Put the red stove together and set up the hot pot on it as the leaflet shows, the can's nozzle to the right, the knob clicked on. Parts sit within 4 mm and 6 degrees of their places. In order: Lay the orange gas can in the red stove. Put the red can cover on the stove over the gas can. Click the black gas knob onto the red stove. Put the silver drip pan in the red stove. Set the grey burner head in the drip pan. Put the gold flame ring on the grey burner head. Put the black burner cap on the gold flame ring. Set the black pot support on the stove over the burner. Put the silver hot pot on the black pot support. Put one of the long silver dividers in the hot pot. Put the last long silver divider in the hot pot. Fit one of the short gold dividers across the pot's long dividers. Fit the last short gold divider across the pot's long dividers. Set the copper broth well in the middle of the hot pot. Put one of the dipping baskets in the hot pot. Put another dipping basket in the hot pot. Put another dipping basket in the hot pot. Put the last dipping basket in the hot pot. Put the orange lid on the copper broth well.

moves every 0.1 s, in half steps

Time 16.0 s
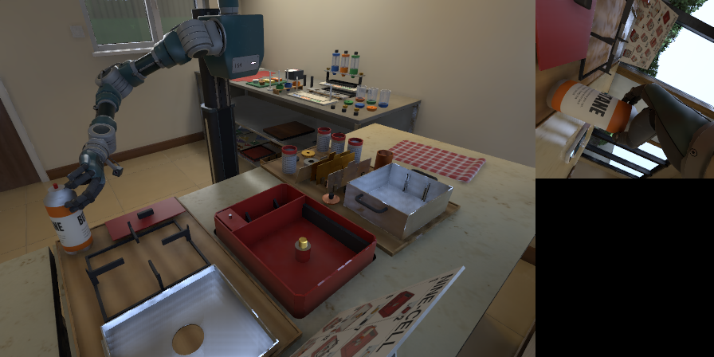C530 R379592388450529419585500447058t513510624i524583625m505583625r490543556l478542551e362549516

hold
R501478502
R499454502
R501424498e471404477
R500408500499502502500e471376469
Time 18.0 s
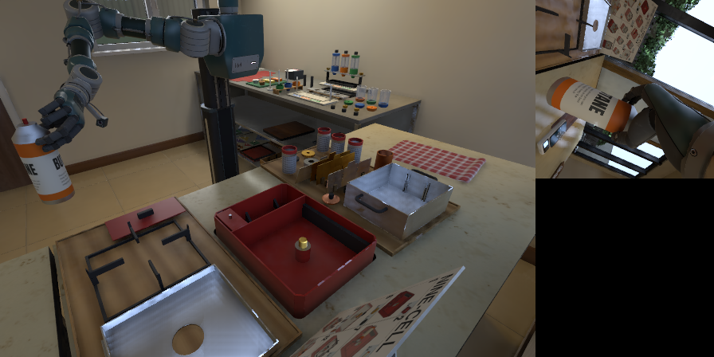C530 R381553388451530418586500448058t515510625i524583625m506583625r490543556l478542551e358497508

R540498492507490496500e509482474
R544496491509488496500e512478472
R548496493510488494500e512480470
R552494492512488495500e512480470
R555496495512486495500e518474466
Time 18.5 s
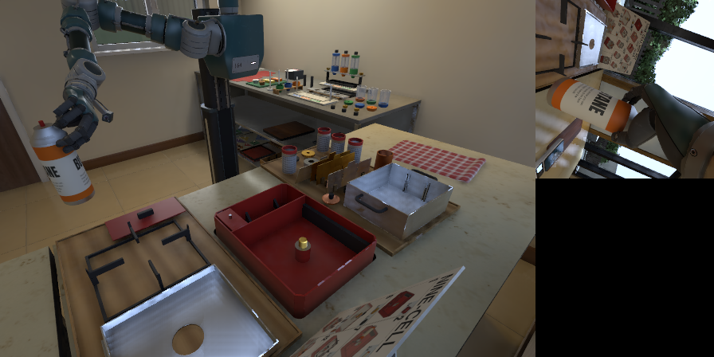C530 R393553385461540417591500458058t515510625i524583625m506583625r490543556l478542551e361490501

R557496497514486494500e520472466
R559496498516488494500e522470465
R558494500517490492500t507559476i496468493m500470491e527468462
R560496502519490493500e529466464
R561496505521490493500e531470465
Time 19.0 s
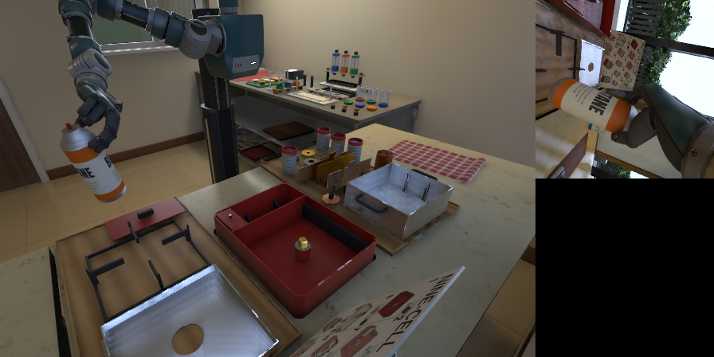C530 R408553384473554420595500468058t516510625i523583625m506583625r490543556l478542551e368479492

R562496507522490494500e530474467
R559498510523492492500e522484473
R554498513523494492500e510500478
R550498514525496492500t503559476e496520484
R548498515525498492500e478550490
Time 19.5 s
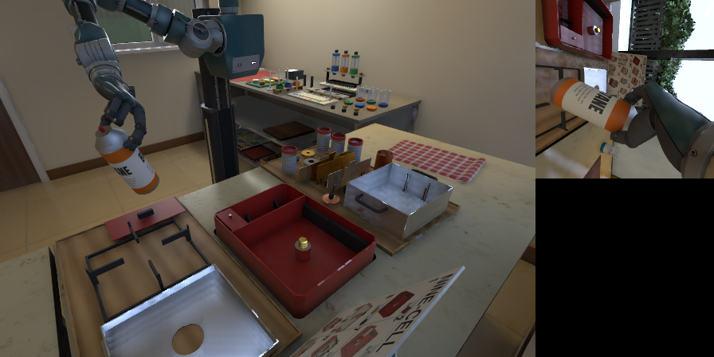C530 R424554387483572433597500475058t517510625i522583625m506583625r490543556l478542551e375474485

R543498516525502492500e465574492
R541496518525504492500e463586492
R539496517525504492500e473582486
R538496519527504493500e486576477
R538496521527506493500e495566474
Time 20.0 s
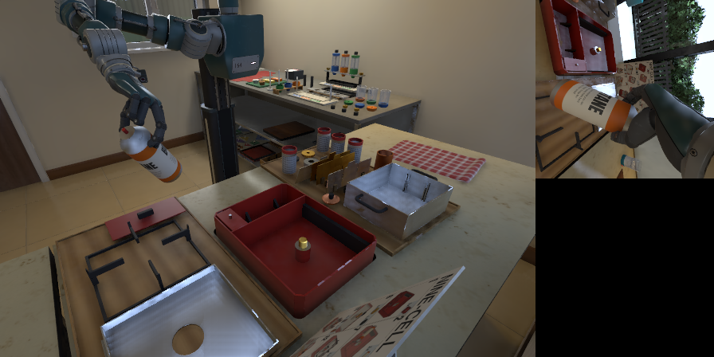C530 R434554391486587452596500473058t516510625i522583625m506583625r490543556l478542551e368493482

R536496520527508491500e499560475
R531496521530510490500t503558476i499468493e506550472
R530494521530514490500e507542475
R527494522532518488500e508534477
R527490522533520486500e510528478
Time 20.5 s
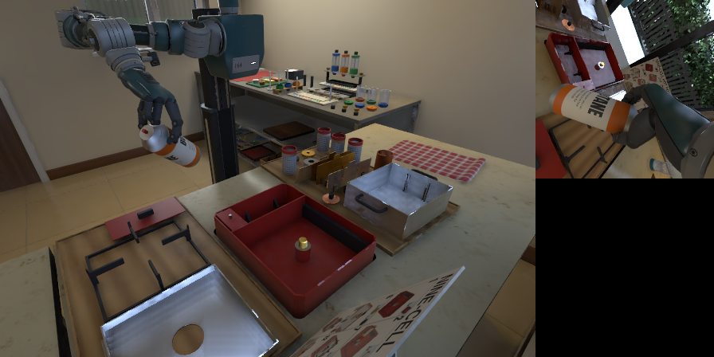C530 R443554397491597478593500463058t512509624i524582626m507583625r490543556l478542551e369505475

R521490520531522486500e509518484
R514488516524522488500e505512491
R507490512517518490500t510559476i497470493
R504492507512512493500
R503494505507506496500
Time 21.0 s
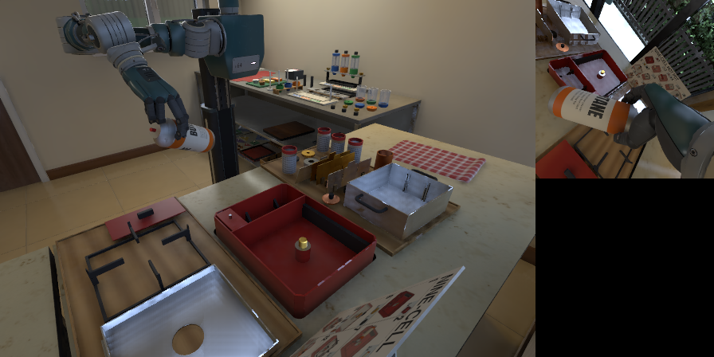C530 R446552401500600499585500448058t511509624i524582626m507583625r490543556l478542551e370508473

hold
R501496504
Rt511559476
hold
hold
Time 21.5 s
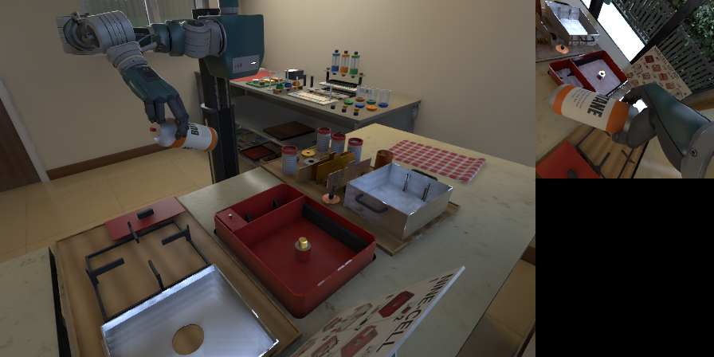C530 R447552401500600500585500447058t514509624i524582626m507583625r490543556l478542551e370508473

hold
R501496504
R500496506
hold
hold
hold
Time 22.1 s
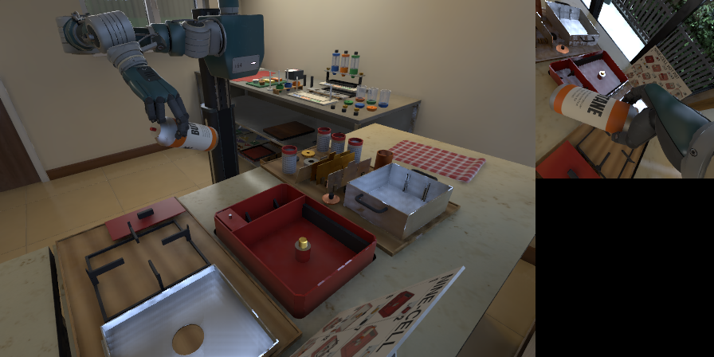C530 R447552401500600500585500447058t514509624i524582626m507583625r490543556l478542551e370508473

R521506508500506500500
R542518512500510500500
R562540515500512500500
R572558518499514502500
R576568519498516501500
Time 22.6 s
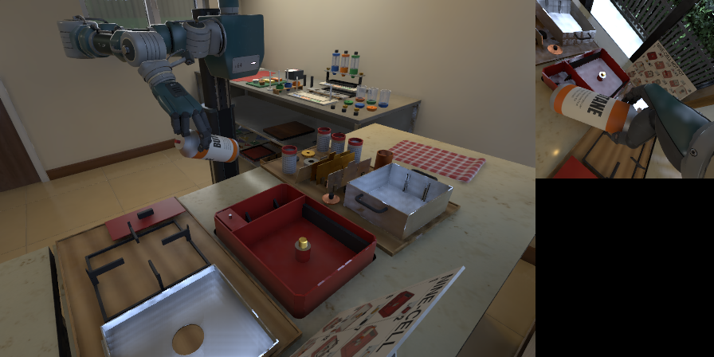C530 R460563404499600500579501439058t515509624i524582626m507583625r490543556l478542551e374510468

R576568519498516499500
R573570520498516499500
R573572520498514499500
R572572518498514499500
R570574517499516502500t509559476
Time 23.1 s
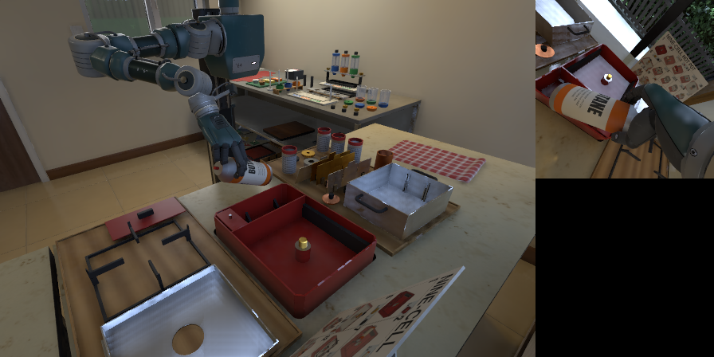C530 R478581408498600498571500429058t515509624i524582626m507583625r490543556l478542551e385519456

R568574517499516502500
R562572517498512499500
R544560512498508499500e541532478
R526546509500506500500
R511522505
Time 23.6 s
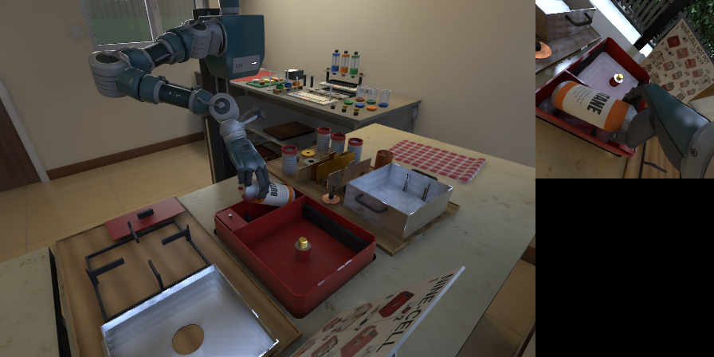C530 R492600410496600498563501422058t519509625i524583626m506582625r490543556l478542551e399530448

Rt504559476m499472492
hold
hold
R503500503506498493500
R505504504511496489500t503559476
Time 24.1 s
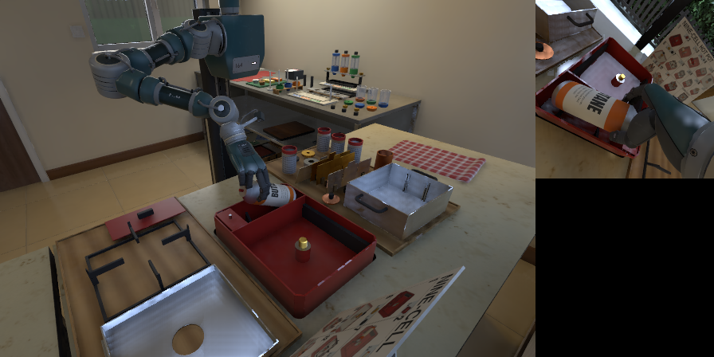C530 R492601411499600501563502423058t519509625i523583626m506582625r490543556l478542551e399531448

R505506504514494485500
R505510504514494485500
R503520503509496490500t503559476
R501532504505498495500
R501538504
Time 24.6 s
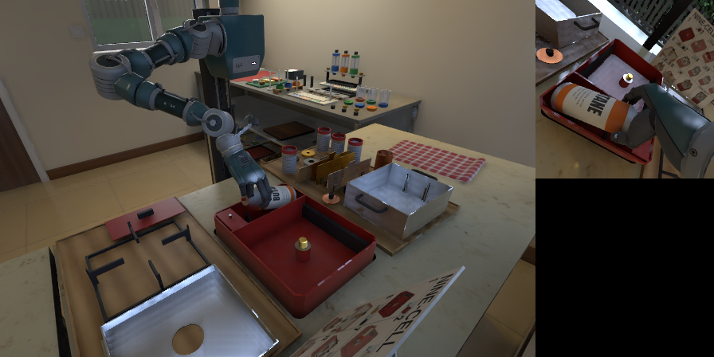C530 R493607411506599510567503425058t516509624i523582626m506582625r490543556l478542551e398532449

R501532504501500498500
R499518502
hold
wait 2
R501498504t501533494i499484498m500485497
Rt501500500i500499500m500499500
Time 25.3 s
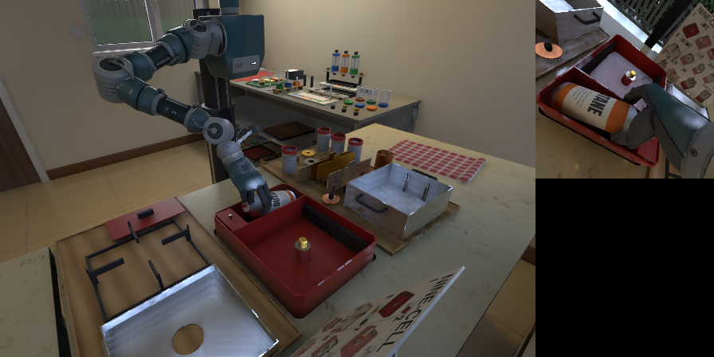C530 R494611411507599509566502425059t515509624i523583626m506583625r490543556l478542551e399534448

Rt500499500i500501500m500501500
Rt500499500i500502500m500501500
Rt499499500i500502500m500502500
Rt500498499i500504500m500504500r500499501l500499501
R492494500498496501500t500495499i500507500m500507500r501497503l500500503
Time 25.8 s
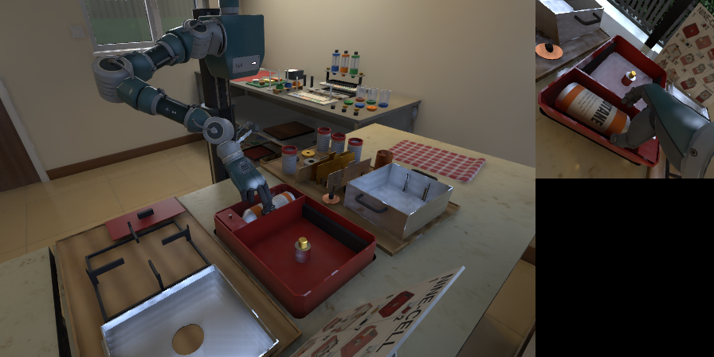C530 R494611411507599510566502425064t516506624i524585626m506585625r490542556l478542551e399534448

R480486498495490503500t500498500i500505500m500504500r500498506l500499503
R462486496493482502500t499501501i500501500m500501500l501498506
R445492495493472504500i500498500m500497500r500500503l501499504
R436498492492468506500t500503500i500496500r500500502
R438500493490468506500r500500502l500500502
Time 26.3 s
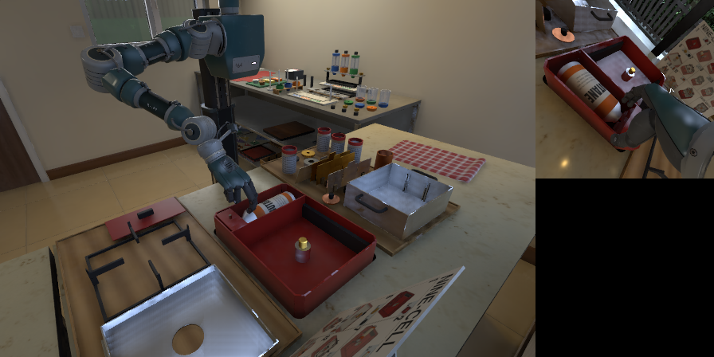C530 R481609409502600503581501441066t515506625i524587626m506587625r490540562l478540557e392528452

R453510497491474504500r500500502
R476528504495484503500t500501500r500500502
R497532510r500500502
R513522514r500500502l501500501
R513508514
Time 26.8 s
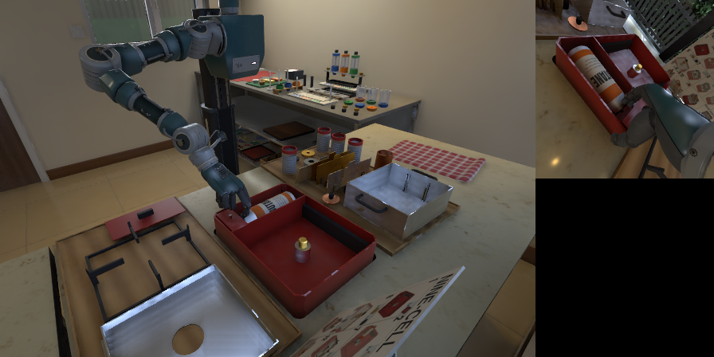C530 R477614409500600500586500450063t515507624i523584626m506587625r490540565l478540559e390527453

R509502513l501499501
Ri501502500
Ri502503500
hold
hold
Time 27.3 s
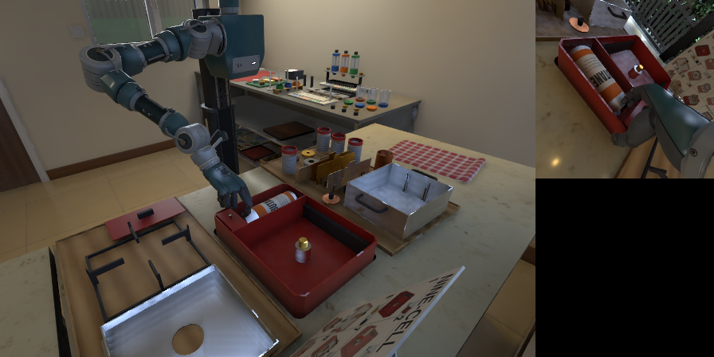C530 R478614410501600500586500450064t515507624i524585626m506587625r490540566l479539560e390527453

Ri501503500
hold
hold
hold
Ri500502499
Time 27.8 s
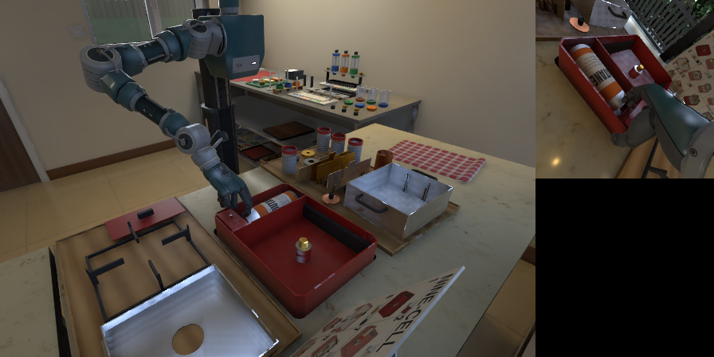C530 R478615410500600500586500450065t515507624i525587625m506587625r490540566l479539560e391528453

hold
R499496502
R495476496i499499500
R484454491t500502500i499496501m500498500
R452452493500504500500t500507500i499491501m500493500
R419468500500512500500t500512500i500487501m500488500
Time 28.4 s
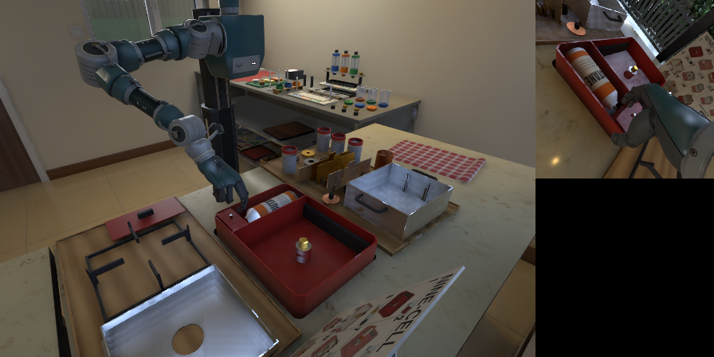C530 R473608408500600500586500449060t515509624i523584625m506585625r490540566l479539560e387523455

R398486507500516500500t500512500i500488500m500488500
R391498511500518500500t500510500i500488500m500488500
R391504511500520500500t500509500i500494500m500495500
R391506511499520502500t500502500i500495500m500495500
R390508513499518502500t500503500m500497500e470458541
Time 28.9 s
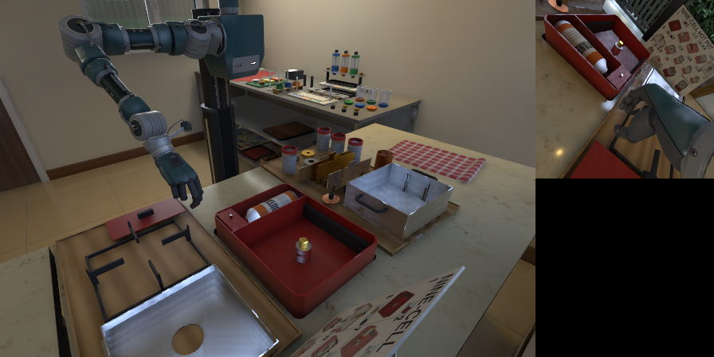C530 R444607410500600500576500435031t515524625i524569626m506570625r490540566l479539560e374509467

R390508513500518500500t500502499i500497499m500498499e475464539
R393508512500520500500t501511497i499494498m500495498r500500498l500500498
R395508512500520500500t499500500i500499500m500499500r500500501l500501500
R412508511499516502500t500506499i500497500m500496500r500500499l500500499
R437506510500512500500t501511497i500495499m500494498r500501498l500500498
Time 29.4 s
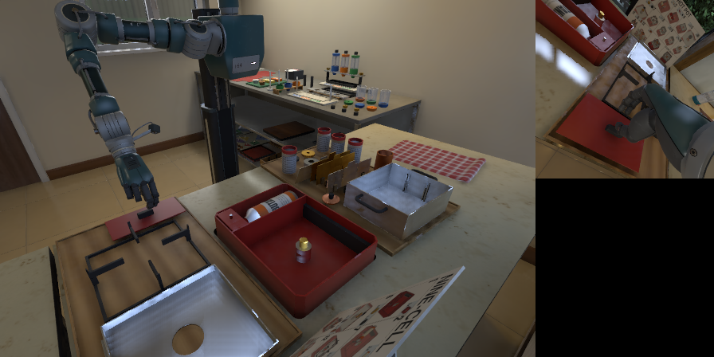C530 R416609412500600500564500423022t515528624i523565625m506566625r490540566l479539559e368502478

R467504507t500498501i500502501m500501501r500500501l500500501
Ri500504501m500504501r500500501l500500501
Rr500500502
hold
hold
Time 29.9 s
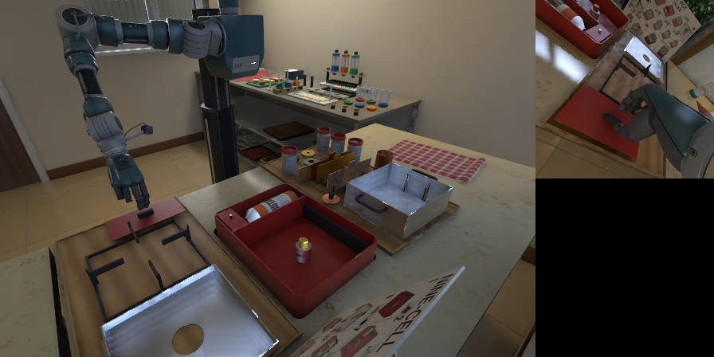C530 R411610412501600500562500422025t515527624i523567626m506567625r490540566l479539559e365504481

R503498503
R503504503
R503522503
R505536504
R506538502499502502500
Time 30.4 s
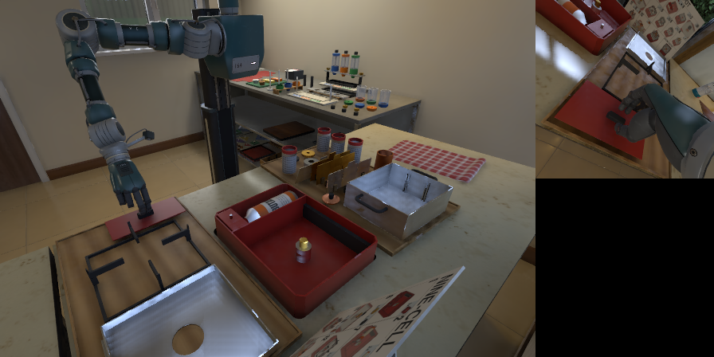C530 R411616413500600500562500421026t515526625i523567626m506568625r490540566l479539559e366507479

R503530503
R503516503
hold
hold
Rt500506500i500494500m500495500
hold
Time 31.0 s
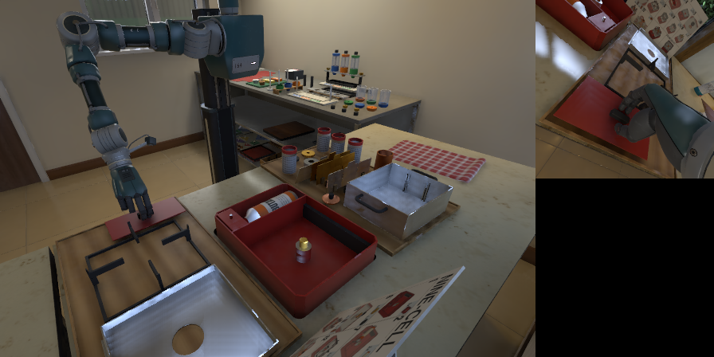C530 R411619413500600500561500421025t515527625i523566626m506567625r490540566l479539559e368508477

Rt500506500i500494500m500495500
Rt500505500i500493500m500495500
Rt500505500i500493500m500495500
Rt500505500i500497500m500495500
Rt500500499i500499499
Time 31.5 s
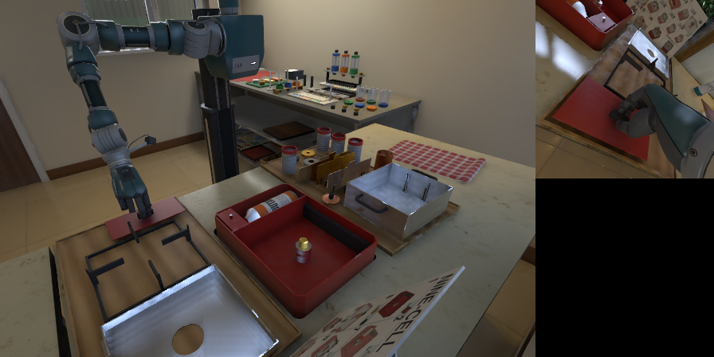C530 R411619412500600500561500421011t515533625i524559627m506560626r490540566l479539559e367508477

Rt500507498i499494498m500498499
Rt501513496i499491497m500496497r500500497l500500498
Rt502518495i498490497m500494497l501500497
Rm500494497r500500497
Rr500500497l501501497
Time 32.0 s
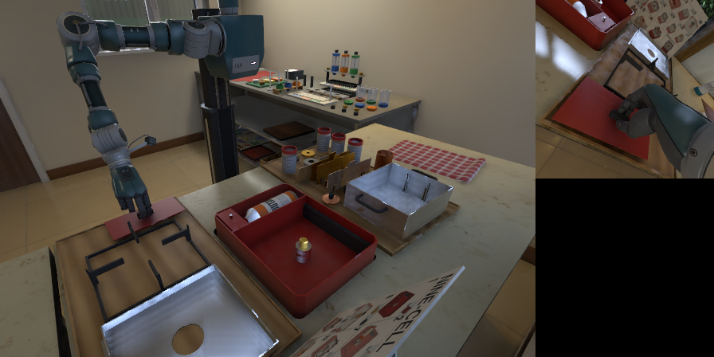C530 R411619413500600500561500421009t515534625i524558626m506559625r490540563l479539557e367508477

Rr500500497
Rl500500498
Rr500500497l500500498
hold
hold
R508496502r500501498l500501498
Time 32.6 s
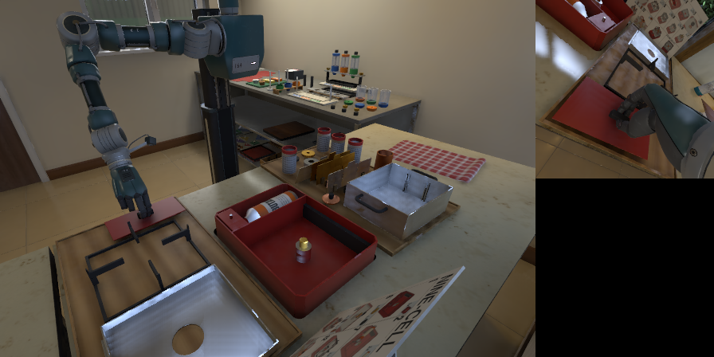C530 R411619413500600500561500421009t515534625i524558626m507559625r490540559l479540553e367508477

hold
hold
Rr499501499l500501499
hold
R505496504
R505478504r500501499
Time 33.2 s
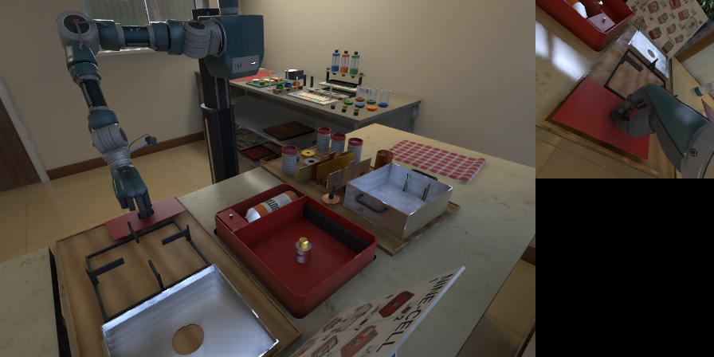C530 R412619413500600500561500421009t515534625i524558626m507559625r490542557l478542551e368508476

R505452504
R505424504500500500500
R507404504e487452538
R524402505
R549414503
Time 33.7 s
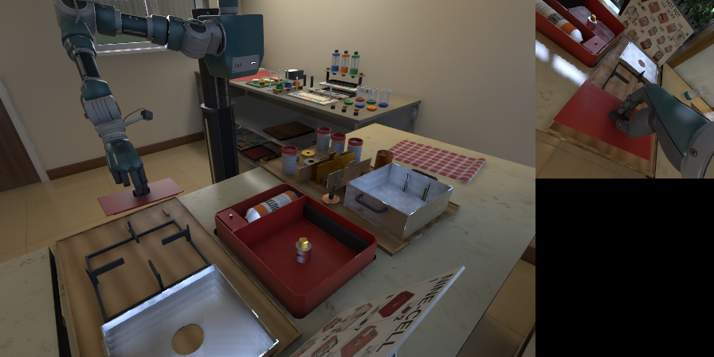C530 R414597413500600500561500421009t515534625i523558626m507559625r490542556l478542551e367495483

R566446502e524456482
R572480503e520488472
R573502506e507526475
R583508508e498552477
R595508508498502499500
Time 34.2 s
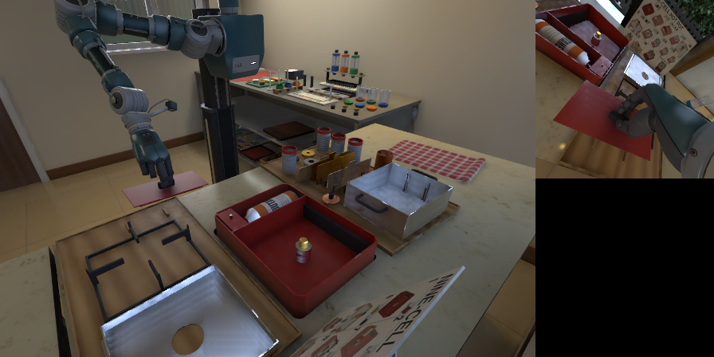C530 R434594414500600500561500421009t515534625i523558626m507559625r490542556l478542551e370494478

R606510507
R608512507
R608512507500502500500
R606510507
R606510509
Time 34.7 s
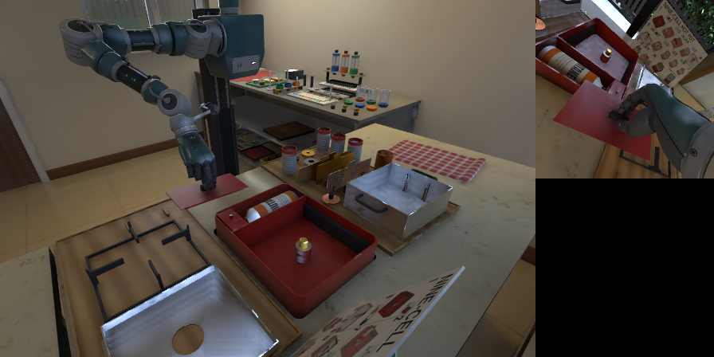C530 R463597415499600500560501420009t515534625i523558626m507559625r490542556l478542551e376512464

R606512509
R606510509
R606510509498502499500
R604510508
R602512508
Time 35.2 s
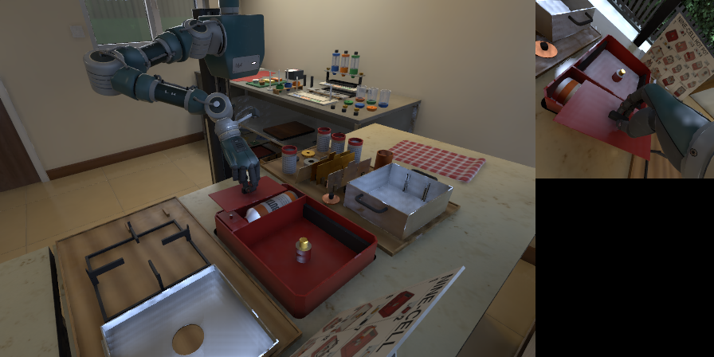C530 R491600416499600500560501420009t515534625i523558626m507559625r490542556l478542551e394529451

R585512507
R562516507e553528480
R534514505
R513504504
hold
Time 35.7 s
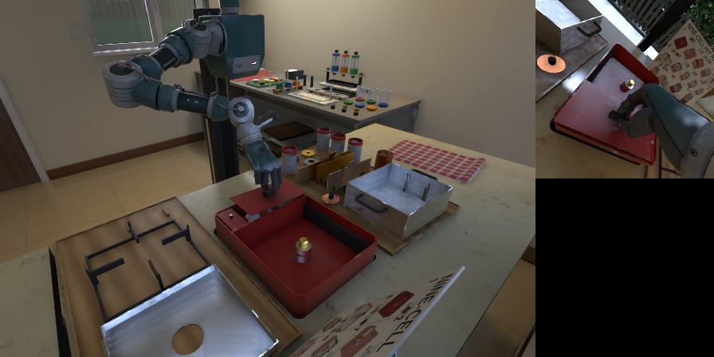C530 R502603417499600500560500420009t515534625i523558626m507559625r490542556l478542551e406537446

hold
hold
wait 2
R498500501
hold
hold
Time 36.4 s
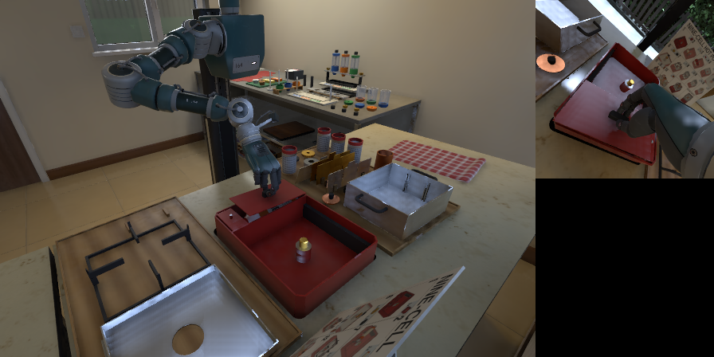C530 R502604417499600500560500420009t515534625i523558626m507559625r490542556l478542551e406537446

R499498504
hold
hold
R501510504
R501522504500502500500
R501526504
